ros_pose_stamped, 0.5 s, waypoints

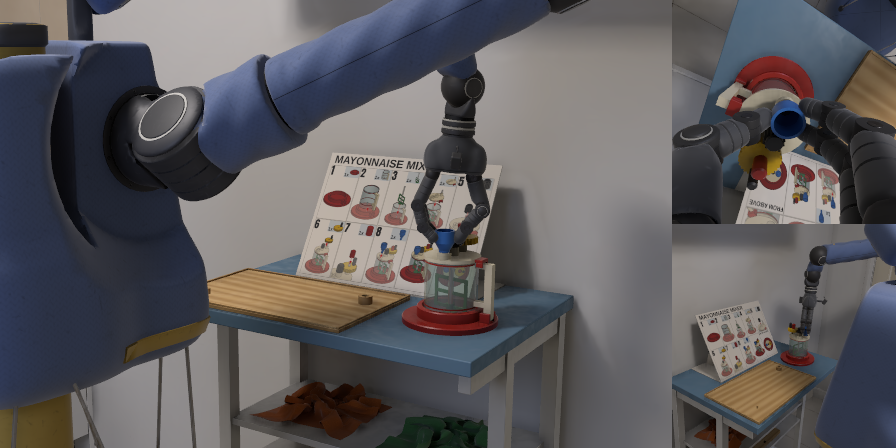R 584 -340 177, -4 7 -100, -52 85 8, 25, tips 0 -23 176, 15 24 178, -15 24 178. Camera -806 -1283 514, 74 64 -19, 66 -75 0
pose: {position: {x: 0.5836, y: -0.3405, z: 0.1770}, orientation: {x: 0.271, y: -0.962, z: -0.039, w: 0.010}}
gripper: {position: 0.0249}
thumb: {thumb_x: 0.0000, thumb_y: -0.0230, thumb_z: 0.1762}
index: {index_x: 0.0152, index_y: 0.0244, index_z: 0.1777}
middle: {middle_x: -0.0152, middle_y: 0.0244, middle_z: 0.1778}

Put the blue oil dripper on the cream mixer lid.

pose: {position: {x: 0.5835, y: -0.3404, z: 0.1756}, orientation: {x: 0.271, y: -0.962, z: -0.039, w: 0.010}}
gripper: {position: 0.0410}
thumb: {thumb_x: 0.0000, thumb_y: -0.0333, thumb_z: 0.1763}
index: {index_x: 0.0152, index_y: 0.0325, index_z: 0.1777}
middle: {middle_x: -0.0152, middle_y: 0.0325, middle_z: 0.1779}
